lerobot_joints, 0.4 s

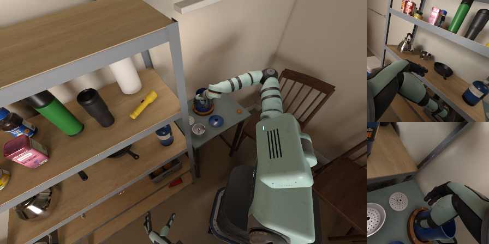R joints 32 102 -24 122 -137 78 -136, 461 -419 224, 1 -4 -100, 93 -36 2, 38, tips 13 14 105, 18 65 105, 3 65 105. L joints -51 101 51 137 35 -11 145, 417 238 312, 27 -88 -39, -95 -31 2, 81, tips 13 10 103, 18 -89 104, 3 -89 105. Torso joints 232. Base. Camera 243 260 1023, 28 -53 -80, -93 -34 -10
{"right_j1.pos": 31.8, "right_j2.pos": 101.9, "right_j3.pos": -23.8, "right_j4.pos": 121.5, "right_j5.pos": -137.5, "right_j6.pos": 77.6, "right_j7.pos": -136.0, "right_grip.pos": 48, "right_thumb_x.pos": 12.6, "right_thumb_y.pos": 13.8, "right_thumb_z.pos": 104.5, "right_index_x.pos": 18.1, "right_index_y.pos": 64.6, "right_index_z.pos": 105.0, "right_middle_x.pos": 2.9, "right_middle_y.pos": 65.1, "right_middle_z.pos": 104.9, "left_j1.pos": -51.5, "left_j2.pos": 100.8, "left_j3.pos": 51.4, "left_j4.pos": 137.0, "left_j5.pos": 35.0, "left_j6.pos": -11.3, "left_j7.pos": 144.6, "left_grip.pos": 100, "left_thumb_x.pos": 12.7, "left_thumb_y.pos": 10.3, "left_thumb_z.pos": 103.3, "left_index_x.pos": 17.8, "left_index_y.pos": -89.0, "left_index_z.pos": 104.3, "left_middle_x.pos": 3.4, "left_middle_y.pos": -89.5, "left_middle_z.pos": 105.3, "t1.pos": 231.6, "forward.pos": 0.0, "left.pos": 0.0, "turn_left.pos": 0.0}

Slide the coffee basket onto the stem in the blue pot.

{"right_j1.pos": 28.6, "right_j2.pos": 92.3, "right_j3.pos": -29.0, "right_j4.pos": 126.5, "right_j5.pos": -144.6, "right_j6.pos": 68.6, "right_j7.pos": -139.2, "right_grip.pos": 48, "right_thumb_x.pos": 12.7, "right_thumb_y.pos": 13.1, "right_thumb_z.pos": 104.1, "right_index_x.pos": 18.1, "right_index_y.pos": 64.7, "right_index_z.pos": 105.0, "right_middle_x.pos": 3.0, "right_middle_y.pos": 65.2, "right_middle_z.pos": 104.9, "left_j1.pos": -51.5, "left_j2.pos": 100.7, "left_j3.pos": 51.5, "left_j4.pos": 137.1, "left_j5.pos": 35.1, "left_j6.pos": -11.3, "left_j7.pos": 144.6, "left_grip.pos": 100, "left_thumb_x.pos": 12.7, "left_thumb_y.pos": 10.3, "left_thumb_z.pos": 103.3, "left_index_x.pos": 17.8, "left_index_y.pos": -89.0, "left_index_z.pos": 104.3, "left_middle_x.pos": 3.4, "left_middle_y.pos": -89.5, "left_middle_z.pos": 105.3, "t1.pos": 231.5, "forward.pos": 0.0, "left.pos": 0.0, "turn_left.pos": 0.0}
